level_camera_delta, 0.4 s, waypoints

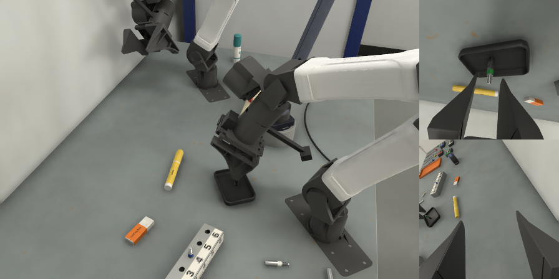R -187 444 921, -25 44 -86, -89 25 38, 75. L 64 564 595, -48 87 11, -22 0 -98, 34. Camera 613, 0 63 78, 100 0 0

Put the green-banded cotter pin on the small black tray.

L508453505504501504500
